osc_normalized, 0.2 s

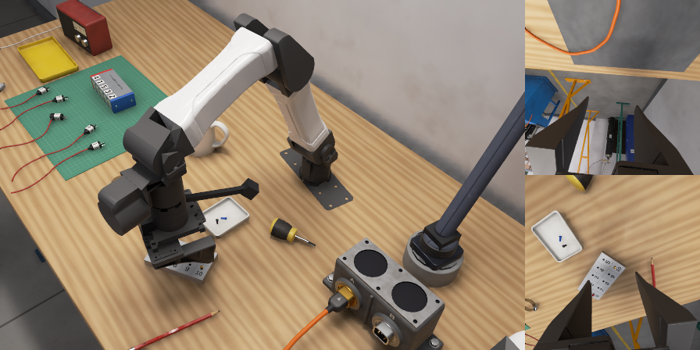R 371 -187 88, -2 -1 -100, 7 100 -1, 72. L 400 297 172, 49 0 -87, -1 100 0, 75. Camera 547 346 815, -34 -61 -71, -88 48 0

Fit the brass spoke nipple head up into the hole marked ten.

[-0.075, -0.044, 0.187, 0.017, -0.014, 0.003, -1.00, 0.000, 0.000, 0.000, 0.000, 0.000, 0.000, -1.00]
